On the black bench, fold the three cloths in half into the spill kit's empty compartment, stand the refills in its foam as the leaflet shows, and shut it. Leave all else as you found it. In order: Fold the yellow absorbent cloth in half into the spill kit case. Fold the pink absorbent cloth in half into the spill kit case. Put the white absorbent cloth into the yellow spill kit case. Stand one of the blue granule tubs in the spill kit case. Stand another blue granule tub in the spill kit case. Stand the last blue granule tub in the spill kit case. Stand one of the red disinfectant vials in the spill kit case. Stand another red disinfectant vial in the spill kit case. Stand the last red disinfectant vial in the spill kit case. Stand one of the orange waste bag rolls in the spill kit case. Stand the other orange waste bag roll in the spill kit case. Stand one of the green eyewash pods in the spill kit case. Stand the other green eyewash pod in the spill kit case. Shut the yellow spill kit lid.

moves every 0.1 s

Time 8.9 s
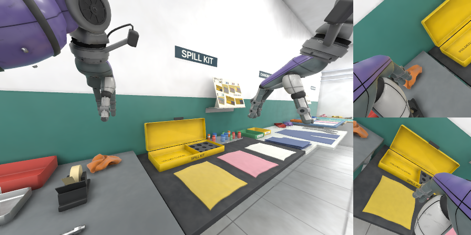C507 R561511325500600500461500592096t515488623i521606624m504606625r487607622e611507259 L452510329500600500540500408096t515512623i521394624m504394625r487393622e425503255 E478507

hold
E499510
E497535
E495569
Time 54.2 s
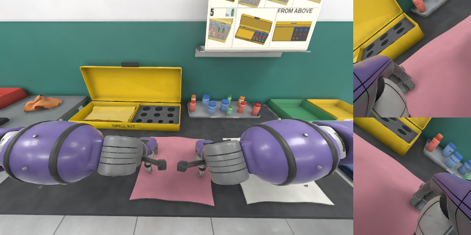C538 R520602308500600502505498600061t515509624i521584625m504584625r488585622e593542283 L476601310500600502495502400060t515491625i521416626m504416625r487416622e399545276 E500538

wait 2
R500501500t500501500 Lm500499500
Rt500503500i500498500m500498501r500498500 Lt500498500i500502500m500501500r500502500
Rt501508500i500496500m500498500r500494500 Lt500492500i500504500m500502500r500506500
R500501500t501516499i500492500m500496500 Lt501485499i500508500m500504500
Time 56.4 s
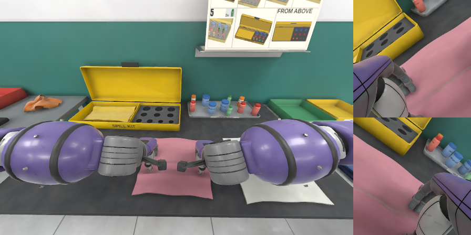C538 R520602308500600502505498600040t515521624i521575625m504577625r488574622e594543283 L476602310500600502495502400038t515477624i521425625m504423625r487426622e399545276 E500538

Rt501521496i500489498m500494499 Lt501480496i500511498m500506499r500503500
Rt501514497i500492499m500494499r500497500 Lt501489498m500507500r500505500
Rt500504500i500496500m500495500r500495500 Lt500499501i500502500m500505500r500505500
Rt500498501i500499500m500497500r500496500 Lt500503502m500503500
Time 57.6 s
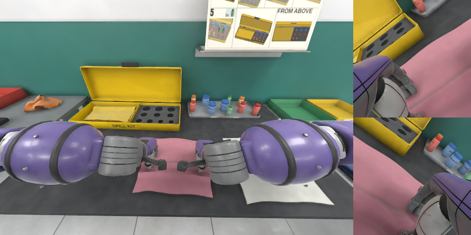C538 R520602308500600502505498600034t515523624i521571626m504571625r488571622e594542283 L476601310500600502495502400034t515478624i521429626m504428625r487430622e399545276 E500538

Lt501486497i500507498m500505498
Rt500501500i500499500m500499500r500496500 Lt502480495i500510497m500506498
Rt501509498i500495499m500498499r500494500 Lt502484496i500509498m500506499r500502500
Rt501516496i500490498m500496499 Lt501491498i500506499m500505500r500503500
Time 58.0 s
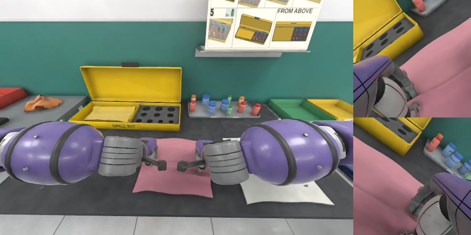C538 R520602308500600502505498600027t515527624i521568625m504570625r488567622e594542283 L476602310500600502495502400008t517459620i521439623m504434624r487434622e399545276 E500538

Rt502520494i500489497m500494498 Lt500498500i500502500r500503500
Rt501515496i500492498m500494499r500498500 Li500502500m500503500r500504500
Ri500495499m500495499r500498500 Lt499501501i500501501
Rt501507498i500494499r500497500 Lt499498500i500503500m500503500r500503500
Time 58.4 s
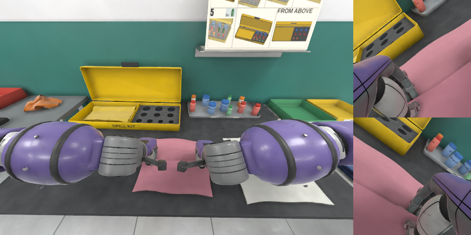C538 R520602308500600502505498600009t516539621i521562624m504565624r488564622e594543283 L476602310500600502495502400007t517460621i521440624m504437624r487438622e399545276 E500538

Rt501508498i500493499m500496500r500497500 Lt499498500
Ri499492498m500496499r500497500 Lt500492497i500506498m500504499r500503500
Rt501509497i499492498m500496499r500497500 Lt500493498
Rt501509497i499493498m500496499r500497500 Lt500491497i500506498m501504499
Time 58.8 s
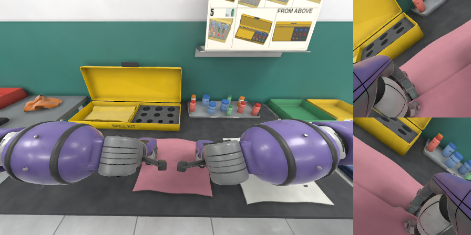C538 R520602308500600502505498600005t515541621i521559624m504562624r488561622e594543283 L476602310500600502495502400003t517459621i521441623m504440624r487441622e399545276 E500538

Ri500493498m500496499 Lt500491497i500506499r500501500
Lt500490496i500507498m500503499r500501500
Ri500492498m500496499r500498500 Lr500502500
Rt501509497 Lt500489496i499507498m500503499
R500501500t501510496m500496499
Rt501511496i499491497r500499500
Rm501496499r500499500 Li500508498m500503500r500501500
hold
Ri500491497r500499500 Lt501488495m500504499
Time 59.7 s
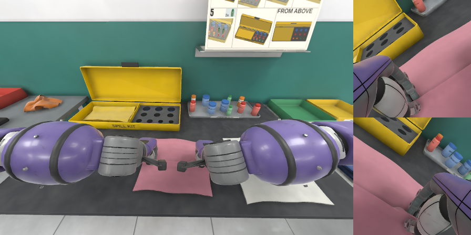C538 R520602308500600502505498600003t516541622i521559624m504559624r488556622e593543283 L476602310500600502495502400001t517459622i521443624m504443624r487445622e399545276 E500538

Rm500496499 Lt501487495i499508497r500501500
hold
Lm500504499r500501500
R500499500t501512496r500499500 L500499500
R500494500 L500494500
R500490500i499490497 L500491500t501486495i500509497r500501500
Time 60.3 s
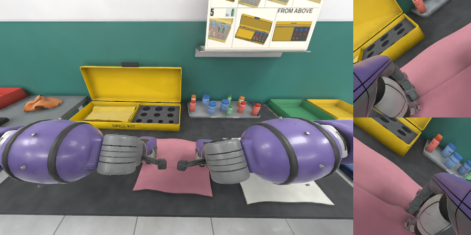C538 R520600308500600502505498600002t516542622i521559625m504559624r488556622e594542283 L476600310500600502495502400001t516459622i520443624m504443625r487446622e399545276 E500538

R500489500t501512495m500495499r500499499 L500489500
R500489500i500489497 L500488500m501504498
R500488501m500495498r500499500 L500488500m501505498
R500487501t502513495i500489496r500499500 L500488501r500501500
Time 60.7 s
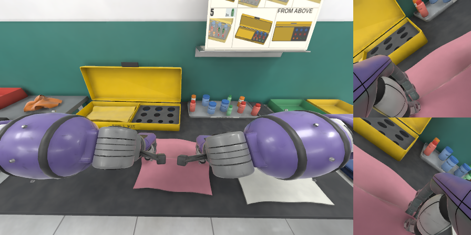C538 R520595308500600502505498600002t516541622i521558625m504558625r488555622e594539283 L476595310500600502495502400001t517458622i521443625m505443625r487447622e399542276 E500538

R500485502t501514494i499489496 L500486502m500505498
R500484503r500499500 L500484503
R500484503 L500483503
R500483503 L500483503
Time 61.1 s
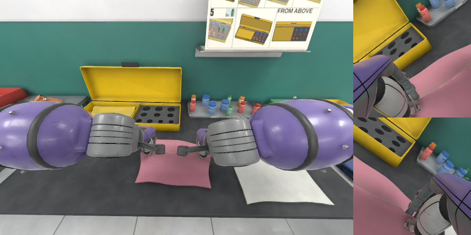C538 R520588309500600502505498600002t516541622i521558625m504558624r488553622e594536283 L476588311500600502495502400001t517459622i521443625m504443625r487447622e399539276 E500538

R501483503 L500483503
R500483504 L500483504
R500483506 L500483505
R499483506499499500500 L500484506
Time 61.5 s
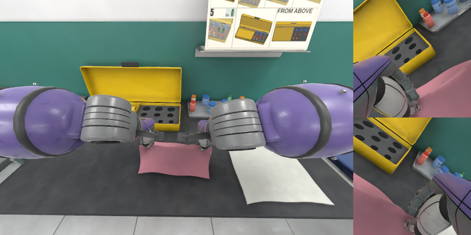C538 R520581311500600502505498600002t516541622i521558625m504558624r488553622e594532283 L476581313500600502495502400001t517459622i521443625m504443625r487447622e399535277 E500538

R500483507 L500482507e502488501
R500483507e500488499 L499483506e502487500
R500482507 L499483506
R499482506 L499482506500499500500
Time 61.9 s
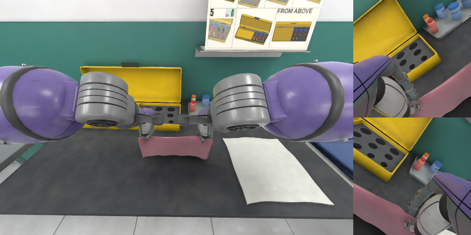C538 R520573314500600501504499600002t516541622i521558625m504558624r488553622e594527283 L476573316500600502495502400001t517459622i521443625m504443625r487447622e399530277 E500538

R499483506 L500483506
R500484508 L500484508
R500486512501499500500 L499486511
R499487513 L499487513
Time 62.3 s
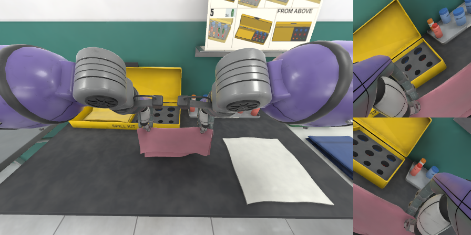C538 R519567318500600502503498600002t516541622i521558625m504558624r488553622e594524283 L475567320500600501496501400001t517459622i521443625m504443625r487447622e400527277 E500538

R499488514 L500487513
R499487514 L500487513
R500487513 L499487513500499500500
R500490510 L499490510
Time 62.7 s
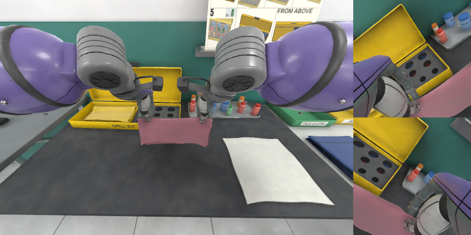C538 R519561324500600502503498600002t516541622i521558625m504558624r488553622e593522283 L475561325500600501497501400001t517459622i521443625m504443625r487447622e402525278 E500538

R500496505 L500495505
hold
R500500500
hold
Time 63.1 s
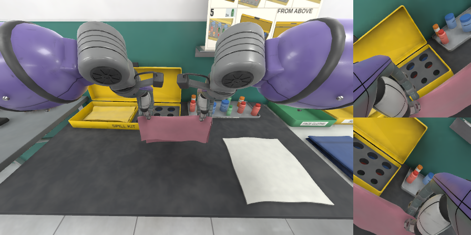C538 R519561324500600502503498600002t516541622i521558625m504558624r488553622e592521283 L475561326500600501497501400001t517459622i521443625m504443625r487447622e402524278 E500538

hold
hold
hold
hold
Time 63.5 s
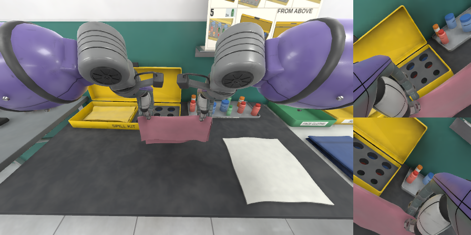C538 R519561324500600502503498600002t516541622i521558625m504558624r488553622e592521283 L475561326500600501497501400001t517459622i521443625m504443625r487447622e402524278 E500538

hold
hold
hold
hold
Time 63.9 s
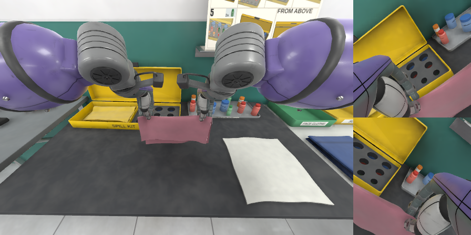C538 R519561324500600502503498600002t516541622i521558625m504558624r488553622e592521283 L475561326500600501497501400001t517459622i521443625m504443625r487447622e402524278 E500538

hold
hold
hold
hold
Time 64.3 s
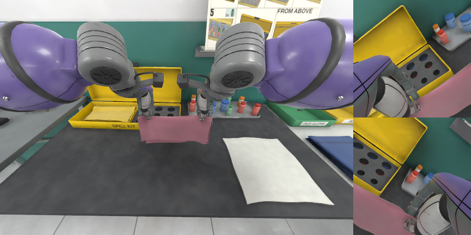C538 R519561324500600502503498600002t516541622i521558625m504558624r488553622e592521283 L475561326500600501497501400001t517459622i521443625m504443625r487447622e402524278 E500538

hold
hold
hold
hold
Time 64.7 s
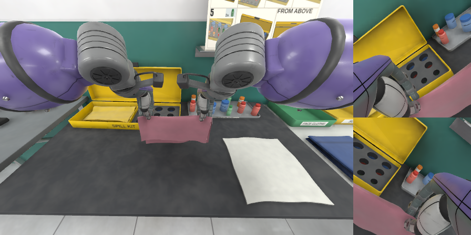C538 R519561324500600502503498600002t516541622i521558625m504558624r488553622e592521283 L475561326500600501497501400001t517459622i521443625m504443625r487447622e402524278 E500538

hold
hold
hold
hold
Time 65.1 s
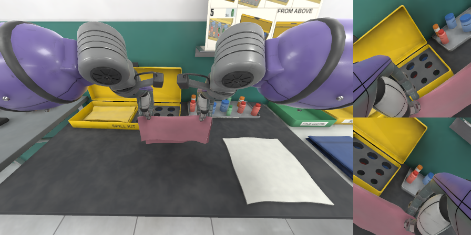C538 R519561324500600502503498600002t516541622i521558625m504558624r488553622e592521283 L475561326500600501497501400001t517459622i521443625m504443625r487447622e402524278 E500538

hold
hold
hold
B500502500
B500506500
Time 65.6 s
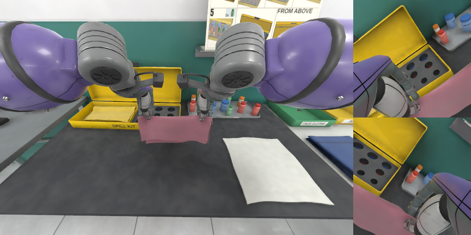C538 R519561324500600502503498600002t516541622i521558625m504558624r488553622e592521283 L475561326500600501497501400001t517459622i521443625m504443625r487447622e402524278 E500538

B501509500
B501513500
B502516500
B502519500
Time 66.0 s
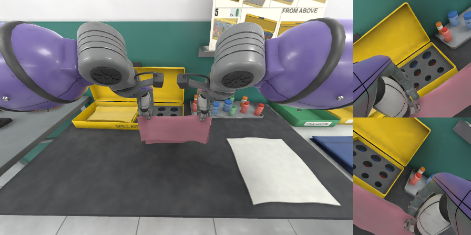C538 R519561324500600502503498600002t516541622i521558625m504558624r488553622e592521283 L475561326500600501497501400001t517459622i521443625m504443625r487447622e402524278 E500538

B502522500
B502526500
B502528501
B502530501
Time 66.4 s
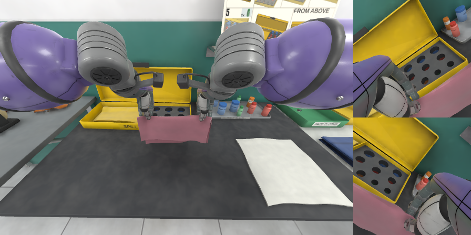C538 R519561324500600502503498600002t516541622i521558625m504558624r488553622e592521283 L475561326500600501497501400001t517459622i521443625m504443625r487447622e402524278 E500538

B503533500
B503535500
B503537500
B503537500
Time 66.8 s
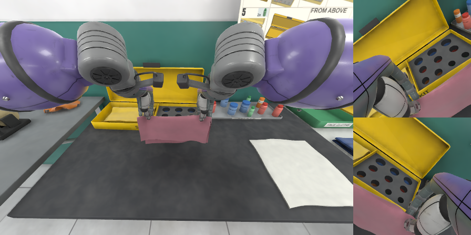C538 R519561324500600502503498600002t516541622i521558625m504558624r488553622e592521283 L475561326500600501497501400001t517459622i521443625m504443625r487447622e402524278 E500538

B504538500
B504539501
B503539501
B503539500
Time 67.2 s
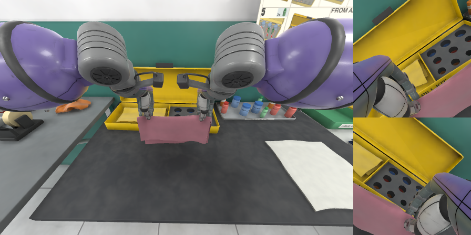C538 R519561324500600502503498600002t516541622i521558625m504558624r488553622e592521283 L475561326500600501497501400001t517459622i521443625m504443625r487447622e402524278 E500538

B503539500
B503538500
B503536500
B503535500
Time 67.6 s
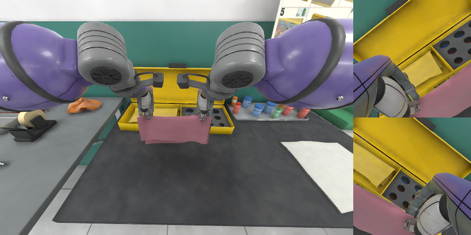C538 R519561324500600502503498600002t516541622i521558625m504558624r488553622e592521283 L475561326500600501497501400001t517459622i521443625m504443625r487447622e402524278 E500538

B503534501
B503533501
B503530500
B503527500
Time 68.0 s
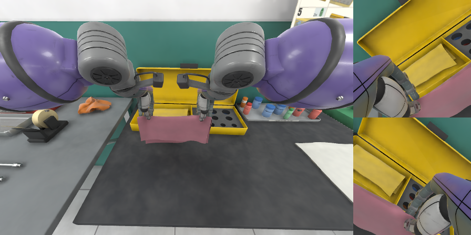C538 R519561324500600502503498600002t516541622i521558625m504558624r488553622e593521283 L475561326500600501497501400001t517459622i521443625m504443625r487447622e402524278 E500538

L501500500 B502525500
B502522500
B501518500
B501515500
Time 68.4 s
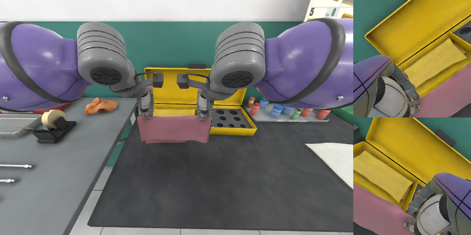C538 R519561324500600502503498600002t516541622i521558625m504558624r488553622e592521283 L475561326500600501497501400001t517459622i521443625m504443625r487447622e401524278 E500538

B501511500
B501508500
B501505500
hold
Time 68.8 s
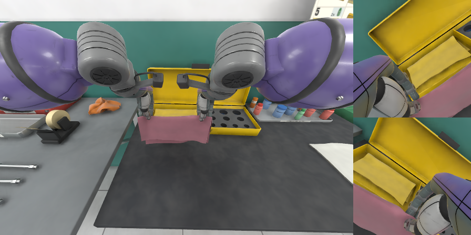C538 R519561324500600502503498600002t516541622i521558625m504558624r488553622e592521283 L475561326500600501497501400001t517459622i521443625m504443625r487447622e402524278 E500538

hold
hold
hold
hold
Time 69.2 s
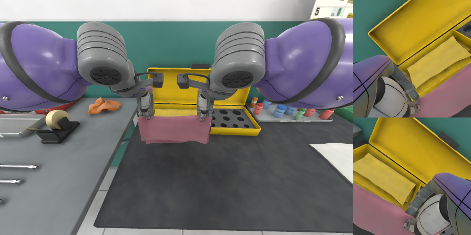C538 R519561324500600502503498600002t516541622i521558625m504558624r488553622e592521283 L475561326500600501497501400001t517459622i521443625m504443625r487447622e402524278 E500538

hold
hold
hold
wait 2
R500500509 L500498509
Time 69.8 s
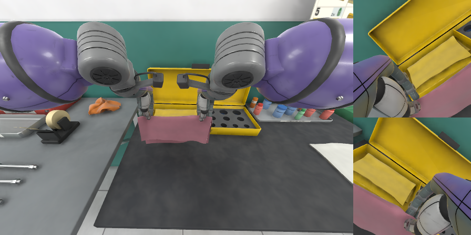C538 R519561325500600502503498600002t516541622i521558625m504558624r488553622e592521283 L475561326500600501497501400001t517459622i521443625m504443625r487447622e402524278 E500538

R500500518 L500496518
R500500522 L500496523
R499500522 L499496523
R499500522 L499495522
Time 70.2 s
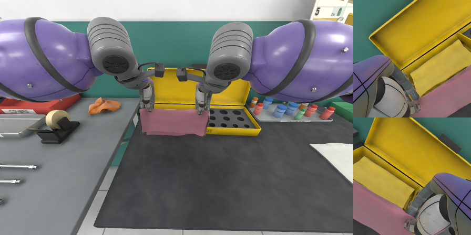C538 R519561334500600502503498600002t516541622i521558625m504558624r488553622e590522285 L475559336500600501497501400001t517459622i521443625m504443625r487447622e404524280 E500538

R499500522 L500495522
R500500523 L500497524
R500501524 L500500525
R500502525 L500501524
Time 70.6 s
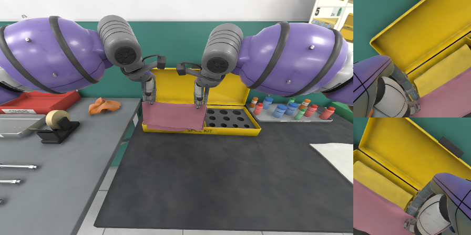C538 R518561344500600502503498600002t516541622i521558625m504558624r488553622e587523287 L474558346500600501497501400001t517459622i521443625m504443625r487447622e408524283 E500538

R500502525 L500501524
R500501525 L499501525
R500502524500500500500 L500501524
R500505518 L500505518501500500500
